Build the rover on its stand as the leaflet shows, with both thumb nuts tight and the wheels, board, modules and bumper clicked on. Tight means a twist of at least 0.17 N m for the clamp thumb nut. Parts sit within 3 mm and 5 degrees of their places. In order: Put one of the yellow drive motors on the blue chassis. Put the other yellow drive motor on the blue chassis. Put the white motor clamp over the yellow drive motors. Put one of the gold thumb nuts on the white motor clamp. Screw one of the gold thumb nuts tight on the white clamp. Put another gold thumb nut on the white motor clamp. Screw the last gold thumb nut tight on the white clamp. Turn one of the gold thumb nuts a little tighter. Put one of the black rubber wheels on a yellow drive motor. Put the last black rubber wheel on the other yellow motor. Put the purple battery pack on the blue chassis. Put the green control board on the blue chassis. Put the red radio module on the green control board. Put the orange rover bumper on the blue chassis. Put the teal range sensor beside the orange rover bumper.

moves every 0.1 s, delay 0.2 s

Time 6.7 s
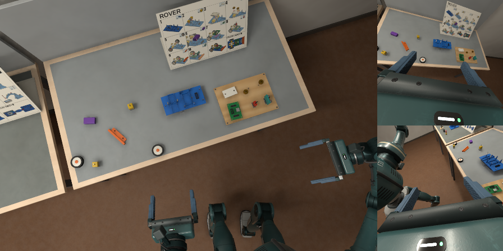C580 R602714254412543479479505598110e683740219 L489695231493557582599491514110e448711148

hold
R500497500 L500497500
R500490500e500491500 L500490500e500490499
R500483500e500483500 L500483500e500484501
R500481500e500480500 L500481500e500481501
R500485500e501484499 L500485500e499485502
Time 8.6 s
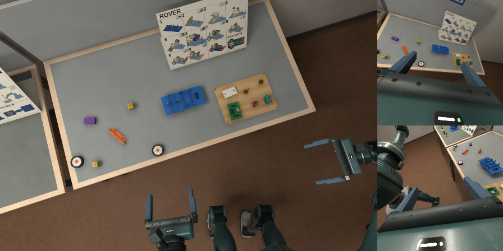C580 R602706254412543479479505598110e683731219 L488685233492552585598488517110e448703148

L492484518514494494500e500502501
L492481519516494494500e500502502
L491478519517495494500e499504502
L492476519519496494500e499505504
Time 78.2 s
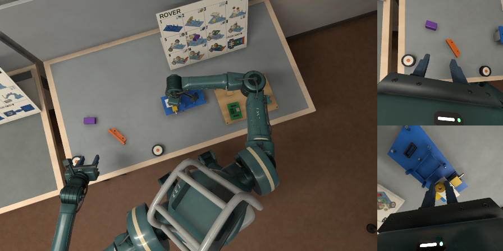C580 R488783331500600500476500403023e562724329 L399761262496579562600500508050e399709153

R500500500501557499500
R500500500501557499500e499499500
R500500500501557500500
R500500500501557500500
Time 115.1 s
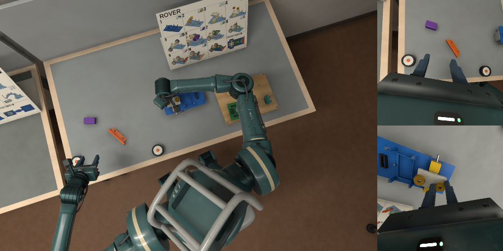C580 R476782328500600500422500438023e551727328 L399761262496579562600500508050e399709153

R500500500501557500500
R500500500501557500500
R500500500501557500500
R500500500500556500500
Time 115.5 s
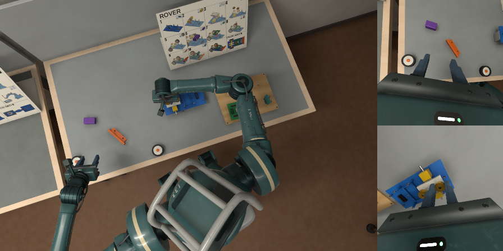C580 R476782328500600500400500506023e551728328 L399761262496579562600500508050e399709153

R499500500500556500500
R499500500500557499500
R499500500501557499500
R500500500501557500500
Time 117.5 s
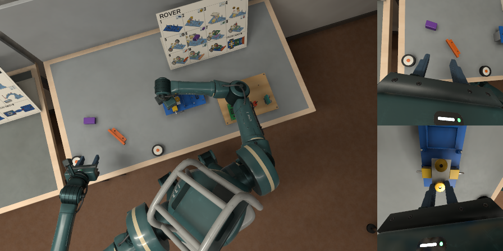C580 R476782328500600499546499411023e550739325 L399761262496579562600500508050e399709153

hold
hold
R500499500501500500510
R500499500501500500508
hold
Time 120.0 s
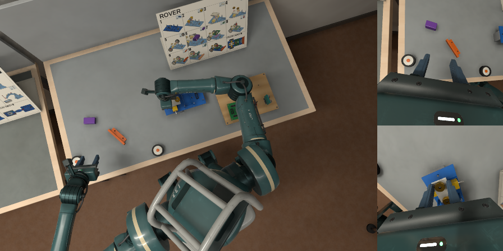C580 R476782328501600500467500595031e551730328 L399761262496579562600500508050e399709153

R500500500499444500500
R500500500499444500500
R500500500499444500500
R500500500499445501500
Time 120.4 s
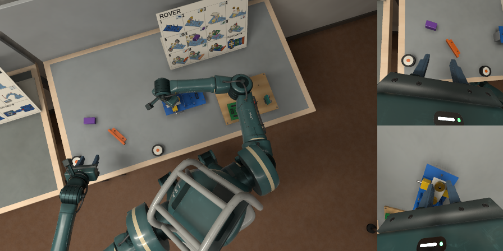C580 R476782328501600500413500550031e551728328 L399761262496579562600500508050e399709153

R500500500500445501500
R500500500500444500500
R500500500500444500500
R500500500499444500500
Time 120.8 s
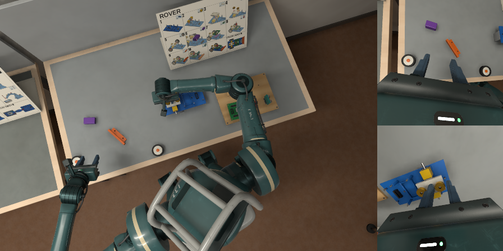C580 R476782328500600500404500471031e551727328 L399761262496579562600500508050e399709153

R500500500499445500500
R500500500500457500500
R500500500500478500500
hold
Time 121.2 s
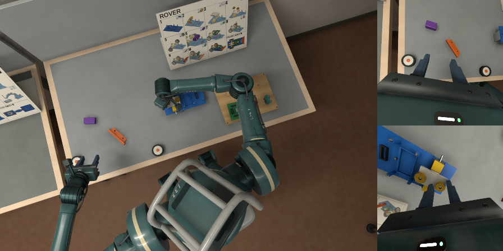C580 R476782328500600500456500410031e551726328 L399761262496579562600500508050e399709153

hold
R500500500500500500484
hold
hold
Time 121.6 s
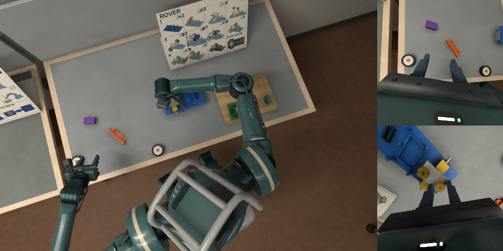C580 R476782328500600500474500403031e551725328 L399761262496579562600500508050e399709153

hold
hold
hold
R500500500500513500490
R500500500500535500500
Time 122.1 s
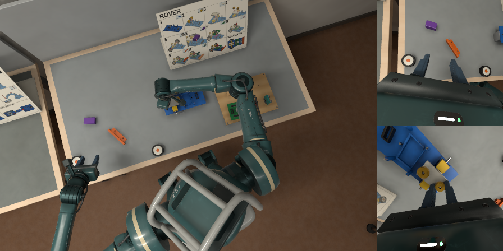C580 R476782328500600500475500403022e551725328 L399761262496579562600500508050e399709153

R500500500500550500500
R500500500501555500500
R500500500501556499500
R500500500500556499500
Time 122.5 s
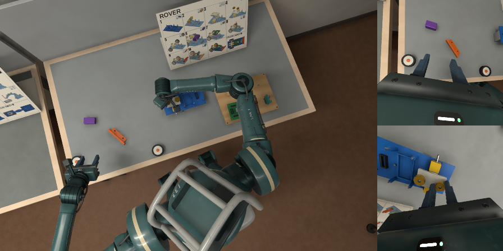C580 R476782328500600500429500430022e551726328 L399761262496579562600500508050e399709153

R500500500500556500500
R500500500501556500500
R500500500501556499500
R500500500501556500500
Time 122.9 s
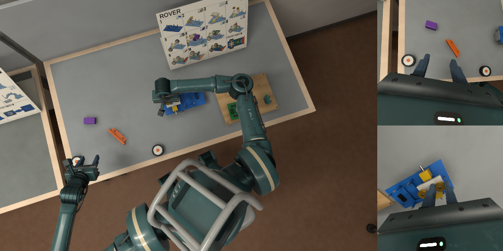C580 R476782328500600500400500505022e551727328 L399761262496579562600500508050e399709153

R500500500500556500500
R499500500500556500500
R499500500501556500500
R499500500501556500500
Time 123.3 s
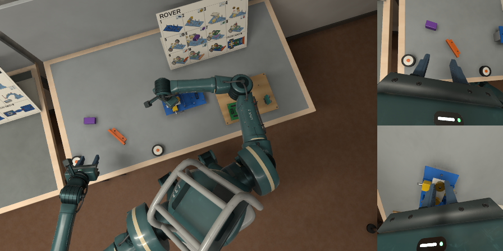C580 R476782328501600500435500576022e551729328 L399761262496579562600500508050e399709153

R500500500500557500500
R500499501501557500500
R500499501501556499500
R500499501501556499500
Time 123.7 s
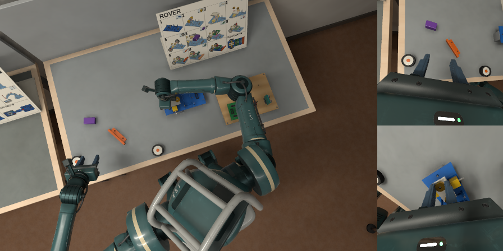C580 R476782328501600500513500599022e551731327 L399761262496579562600500508050e399709153

R500499501501556500500
R500499501501557500500
R500499501501556500500
R500499501501556499500
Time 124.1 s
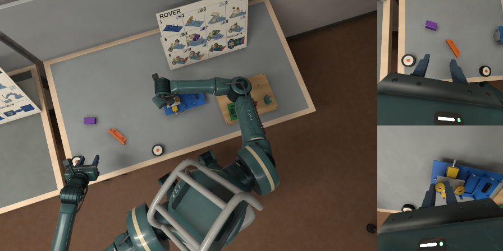C580 R476782328501600500581500559022e551733327 L399761262496579562600500508050e399709153

R500499501501544499500
R500499501501523500500
hold
R500499500500502500500
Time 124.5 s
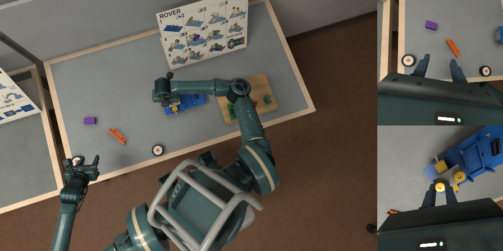C580 R476782328501600500600499494022e551735326 L399761262496579562600500508050e399709153

hold
hold
R500499500500520500500
R500499500500536500500
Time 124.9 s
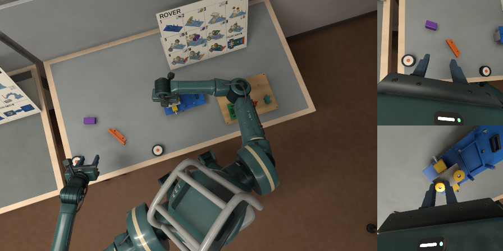C580 R476782328501600500600499491022e551735326 L399761262496579561600500508050e399709153

R500499500500528500500
R500500500500511500490
hold
hold
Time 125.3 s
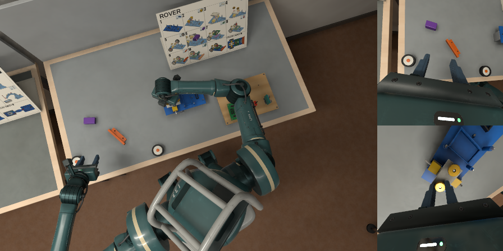C580 R476782328500600499591500458023e551737326 L399761262496579562600500508050e399709153

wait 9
R499500500500501500511
hold
hold
hold
hold
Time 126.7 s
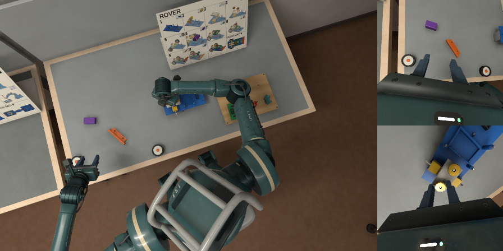C580 R476782328500600500590500457033e551737326 L399761262496579562600500508050e399709153

hold
R500497500500495500500
R501493500500489500500
R501489501500482500500
R501488501500477500504
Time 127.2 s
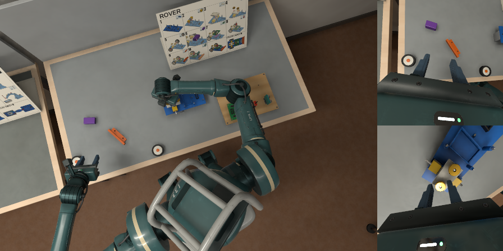C580 R476781328500600500592500462034e551736326 L399761262496579562600500508050e399709153

R504492501500470500500
R508497502500464500500
R511500503500458500500
R512500503499453500500
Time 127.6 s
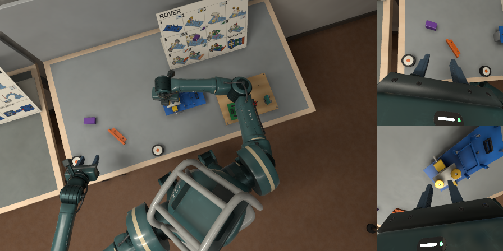C580 R477777328500600500600500499038e551733327 L399761262496579562600500508050e399709153

R512500503499451500500
R512500503500450500500
R512500503500451500500
R512501504499453500500
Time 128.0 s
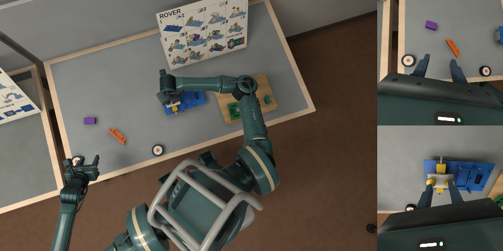C580 R482777329501600500578500563038e556732328 L399761262496579562600500508050e399709153

R510502503499458500500
R508503502500463500500
R504507501500470500500
R502511501500476500500
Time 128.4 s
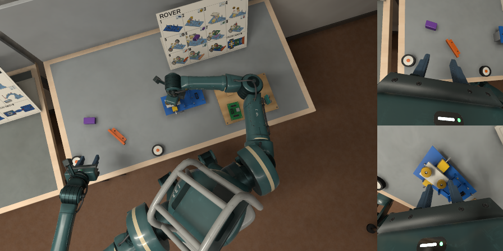C580 R487778331501600500517500599038e562730328 L399761262496579562600500508050e399709153

R501512500499482500500
R500509500500488500477
R499505500500494501500
hold
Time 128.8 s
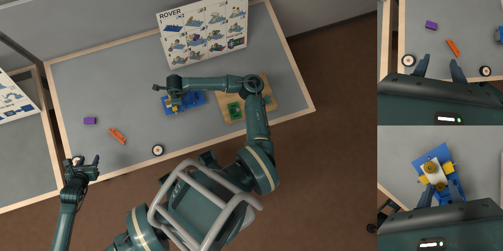C580 R488783331501600500489500599034e562731328 L399761262496579562600500508050e399709153

R500500500500500500500
hold
hold
hold
R500500500500500500490
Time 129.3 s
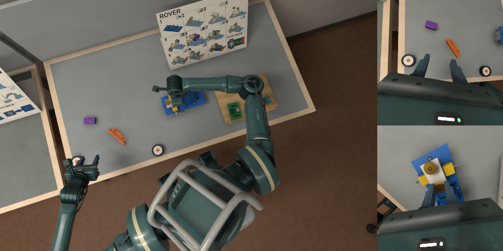C580 R488783331501600500487500599022e562731328 L399761262496579562600500508050e399709153

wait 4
R500500500500520500500
R500500500500540500500
R500500500500548500500
R500500500500549500500
R500500500500549499500
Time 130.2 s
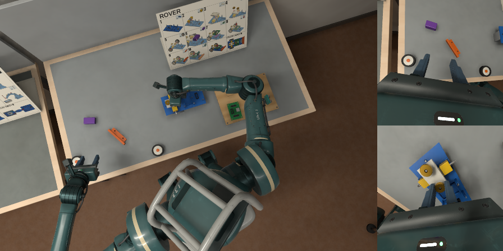C580 R488783331501600500515500599022e562732328 L399761262496579562600500508050e399709153

R500499499500549499500
R500499499501550499500
R500499499501549500500
R500500500500549500500
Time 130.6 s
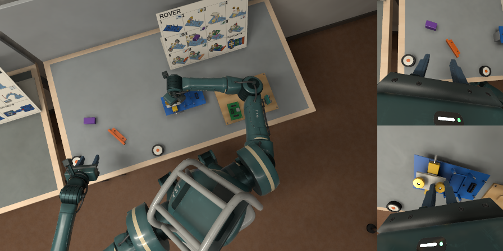C580 R488783331501600500582500557021e562735328 L399761262496579561600500508050e399709153

R500500500500546500500
R500500500500530499500
hold
R500500500500504500500
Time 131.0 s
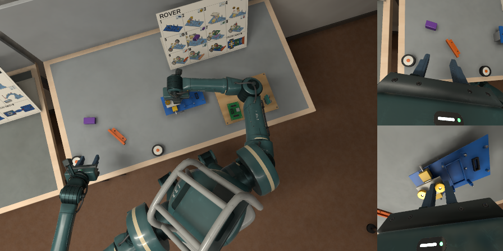C580 R488783331500600500600500501022e562736327 L399761262496579562600500508050e399709153

hold
hold
R500499500500501500510
hold
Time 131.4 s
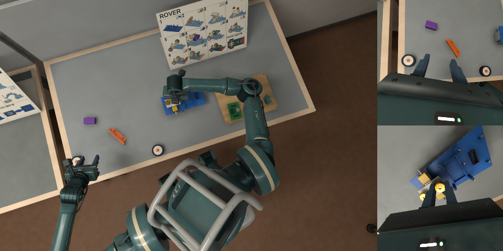C580 R488783331501600500600499490022e562737327 L399761262496579562600500508050e399709153

hold
hold
hold
hold
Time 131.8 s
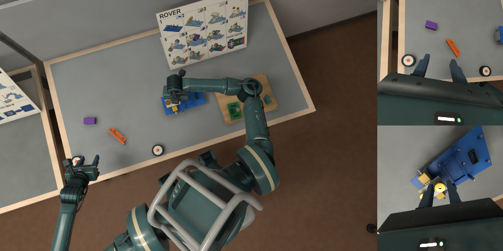C580 R488783331501600500599499489032e562737327 L399761262496579562600500508050e399709153

R500491497500498500540
R500483493500496501540
R499486483499490504540
R499495471499484506540
R498501460499479508532
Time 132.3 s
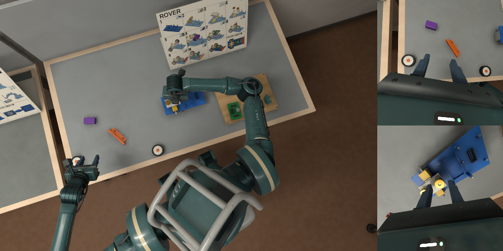C580 R488779330500600500600500492043e562735327 L399761262496579562600500508050e399709153

R497504453499475509500
R497505449499473510500
R498505448500472512500
R497505448502471513500
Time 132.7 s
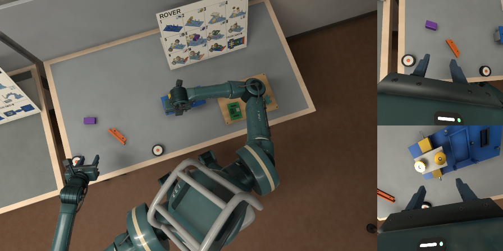C580 R487779314489599497597511521079e566738327 L399761262496579562600500508050e399709153

R495505449504470513500
R492505454506469514500
R489505461507469515500
R486506470508469516500
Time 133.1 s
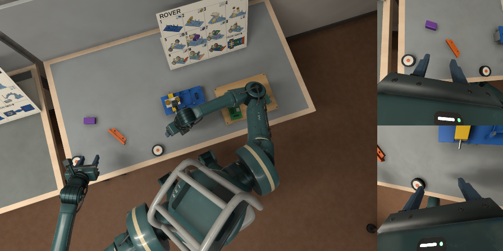C580 R485781292474596493576525560084e567743325 L399761262496579562600500508050e399709153

R484505478509469516500
R482505485510469517500e502503498
R480505490510470517500e503501499
R480505493512471517500e502501499
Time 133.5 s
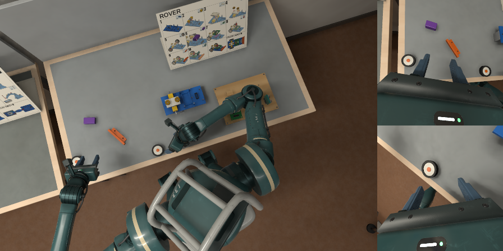C580 R479783278457590488534528590084e566747323 L399761262496579562600500508050e399709153

R481504494513474517500
R482505496512479515500
R485508497510483512500
R488513497507489508500
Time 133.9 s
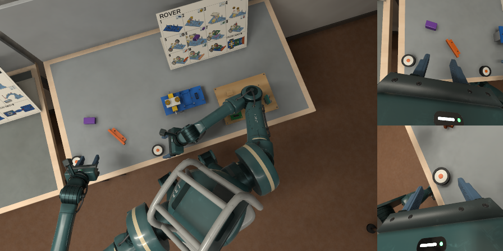C580 R471785274443580482487513598084e567748323 L399761262496579562600500508050e399709153

R491515497503495504500
R495510498
R498504499500500500500
hold
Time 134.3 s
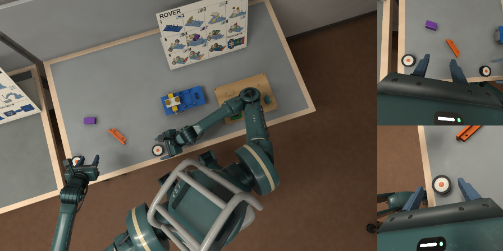C580 R466790273437575479469500595084e566751322 L399761262496579561600500508050e399709153

hold
R498505500
R497511500
R496514500500500501500
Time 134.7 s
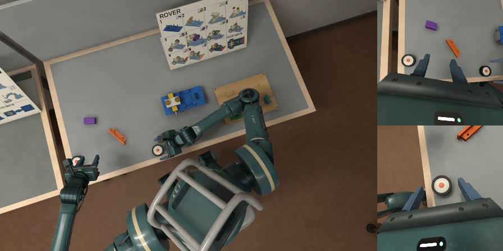C580 R465791273437575479469500595084e565752321 L399761262496579562600500508050e399709153

R497513499
R497512499
R498510499
R499507499
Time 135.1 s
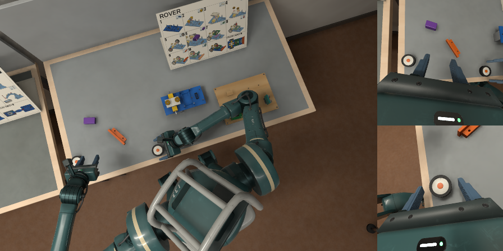C580 R464797273436574479469500595084e565755319 L399761262496579562600500508050e399709153

hold
hold
R500499501500501500460
R500499501500501500460
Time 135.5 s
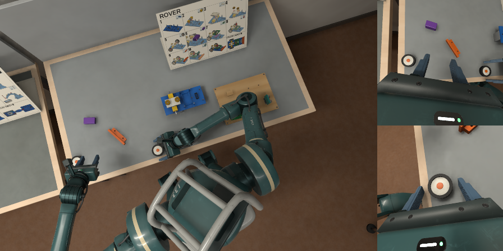C580 R463799272436574479469500595084e565756319 L399761262496579562600500508050e399709153

R500500500500500500460
R500500500500500500460
R500500500500500500460
R500500500500500500460
